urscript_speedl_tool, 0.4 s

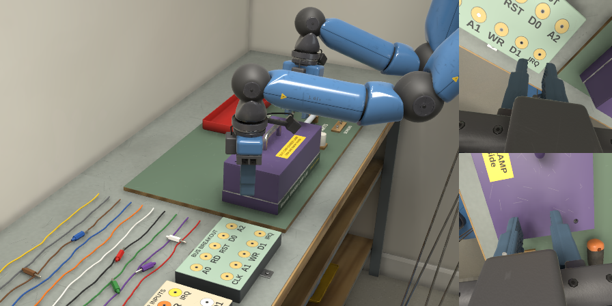R 187 719 1669, -10 97 -21, -91 0 42, 34. L 53 716 1277, 0 100 0, 0 0 100, 20. Base. Camera 873, 1 45 89, 100 -2 0

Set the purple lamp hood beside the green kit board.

speedl(in_tool([0.222, 0.033, -0.021, -0.01, 0.18, 0.00]), a=5) # right
rq_move(161) # right
speedl(in_tool([0.000, 0.000, 0.000, 0.00, 0.00, 0.00]), a=5) # left
rq_move(202) # left
set_base([0.000, 0.000, 0.000])
